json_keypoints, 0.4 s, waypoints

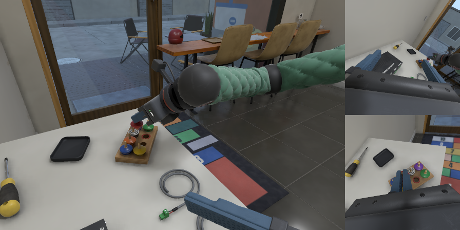R 873 -98 110, 77 -21 -60, -27 -96 0, 5. L 695 280 217, 92 -35 -18, -32 -93 19, 110. Camera 670 355 402, 20 -84 -50, -97 -24 1
{"right": {"points": [780.7, -72.1, 181.7, 876.6, -85.8, 109.7, 869.9, -109.6, 109.6]}, "left": {"points": [584.5, 322.2, 239.2, 673.8, 219.4, 229.7, 715.5, 340.1, 205.2]}}

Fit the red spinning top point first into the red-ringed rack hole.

{"right": {"points": [774.0, -103.6, 167.5, 869.2, -120.2, 95.6, 863.8, -139.6, 95.8]}, "left": {"points": [584.3, 322.0, 239.4, 673.5, 219.2, 229.9, 715.2, 339.9, 205.5]}}
